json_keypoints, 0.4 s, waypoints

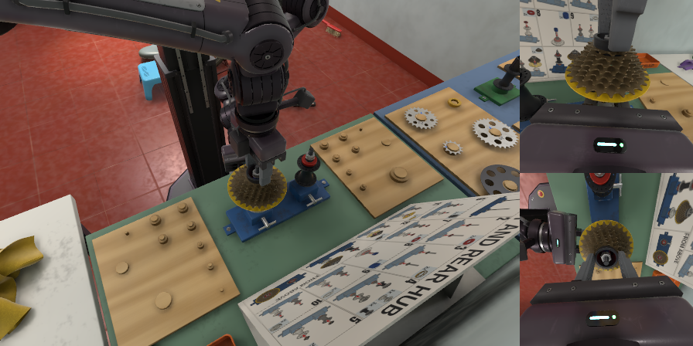R 426 -40 184, 0 1 -100, 100 2 0, 43. L 423 -40 99, 94 -25 -21, -26 -97 0, 24. Base. Camera 746 -216 653, -53 30 -80, 49 87 0
{"right": {"points": [425.8, -40.6, 303.7, 394.3, -40.5, 183.6, 457.8, -39.3, 183.8]}, "left": {"points": [310.2, -9.8, 124.1, 417.9, -61.1, 98.7, 429.1, -19.0, 98.8]}, "base": [0.0, 0.0, 0.000]}

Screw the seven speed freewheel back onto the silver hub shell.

{"right": {"points": [425.6, -40.2, 304.1, 408.8, -19.6, 184.0, 443.0, -61.0, 184.1]}, "left": {"points": [309.6, -9.3, 123.5, 420.4, -49.4, 98.8, 425.6, -29.9, 98.8]}, "base": [-0.3, 0.2, 0.000]}
